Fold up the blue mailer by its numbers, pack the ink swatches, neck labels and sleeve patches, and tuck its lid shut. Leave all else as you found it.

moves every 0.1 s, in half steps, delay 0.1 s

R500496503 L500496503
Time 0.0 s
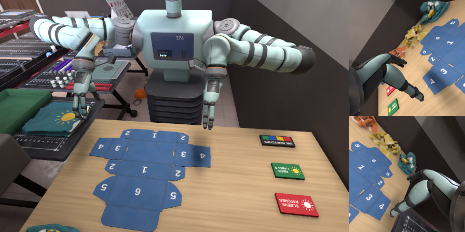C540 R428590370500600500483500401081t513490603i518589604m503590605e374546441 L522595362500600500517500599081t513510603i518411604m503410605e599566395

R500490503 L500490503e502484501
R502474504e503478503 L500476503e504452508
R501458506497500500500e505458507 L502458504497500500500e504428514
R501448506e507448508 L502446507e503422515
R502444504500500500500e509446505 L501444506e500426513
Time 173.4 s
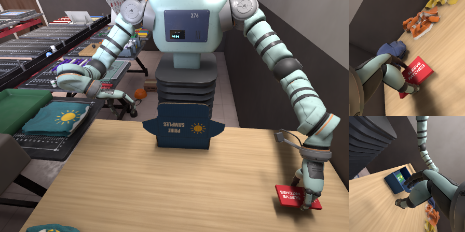C540 R450605382525596489596477513044t513511605i518568605m503568605e407594447 L579625311500600499514501599035t513493605i513428605m505463555e600580406

hold
hold
Lt501488499m500499499
L498496509
L489492545
L478490585
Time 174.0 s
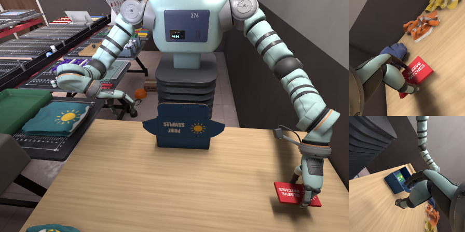C540 R450605382525596489596477513044t513511605i518568605m503568605e407594447 L578623312500600499514501599035t513493605i513428605m505463553e600580406

L476488604
L476488606
L476490604
L474490602
L474490602
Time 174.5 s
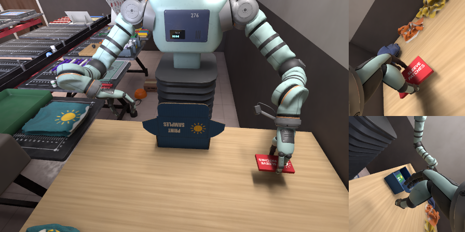C540 R450605382525596489596477513044t513511605i518568605m503568605e407594447 L571620337500600498514502599035t513493605i513428605m505463553e615588422

L474490602
L473490604
L471488603
L459490596
L444492583503498500500
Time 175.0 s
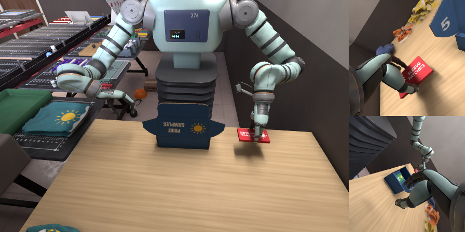C540 R450605382525596489596477513044t513511605i518568605m503568605e407593447 L563618365500600499514501599035t513493605i513428605m505463553e622592436

L422494555503494500500
L403496528502494501500
L396498514
L396498511500498500500
L396498511
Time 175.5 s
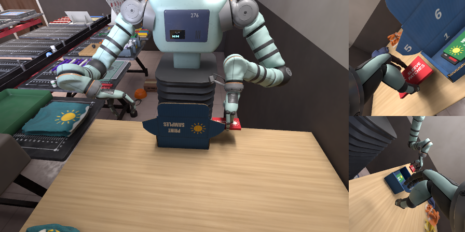C540 R450605382525596489596477513044t513511605i518568605m503568605e407593447 L541618378500600500510500599035t513493605i513428605m505463553e607601430

L396498511
L397498510e403510474
L403498509e411500477
L420498507e428498484
L444498506e449496490
